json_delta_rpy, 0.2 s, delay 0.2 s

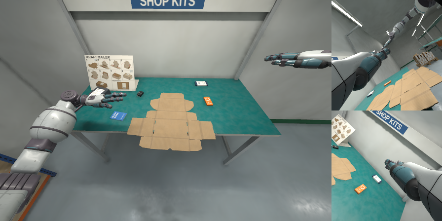R 629 -541 1172, 23 6 -97, 90 36 23, 35, tips 72 128 92, 38 177 119, 6 190 126. L 661 311 939, 2 -70 -71, -1 71 -70, 37, tips 76 -126 92, 38 -177 119, 6 -189 125. Base. Head 0 48. Camera 189 0 1452, 67 0 -74, 0 -100 0

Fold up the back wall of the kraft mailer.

{"right": {"position": {"x": 8.3, "y": -17.7, "z": -7.5}, "rotation": {"roll": 0.2, "pitch": -0.6, "yaw": 1.4}}, "left": {"grip": 0.29, "thumb": {"thumb_x": -1.2, "thumb_y": 0.3, "thumb_z": 0.0}}}
